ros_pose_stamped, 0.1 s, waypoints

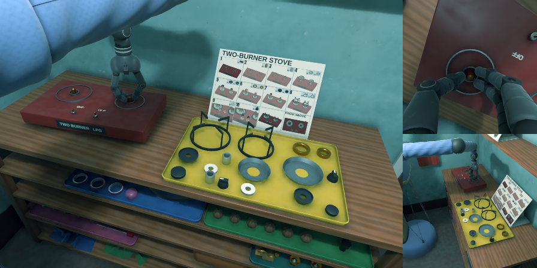R 839 11 106, -1 0 -100, -51 86 0, 19, tips 0 -21 177, 15 20 178, -15 20 178. Base. Camera 13 -562 677, 75 24 -61, 33 -94 5
pose: {position: {x: 0.8394, y: 0.0112, z: 0.1062}, orientation: {x: 0.266, y: -0.964, z: 0.001, w: 0.004}}
gripper: {position: 0.0186}
thumb: {thumb_x: 0.0000, thumb_y: -0.0211, thumb_z: 0.1767}
index: {index_x: 0.0152, index_y: 0.0201, index_z: 0.1780}
middle: {middle_x: -0.0152, middle_y: 0.0198, middle_z: 0.1779}
base: {forward: 0.0000, left: 0.0000, turn_left: 0.000}

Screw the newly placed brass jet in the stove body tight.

pose: {position: {x: 0.8403, y: 0.0113, z: 0.1065}, orientation: {x: 0.384, y: -0.923, z: -0.001, w: 0.001}}
gripper: {position: 0.0188}
thumb: {thumb_x: 0.0000, thumb_y: -0.0210, thumb_z: 0.1768}
index: {index_x: 0.0152, index_y: 0.0206, index_z: 0.1781}
middle: {middle_x: -0.0152, middle_y: 0.0202, middle_z: 0.1780}
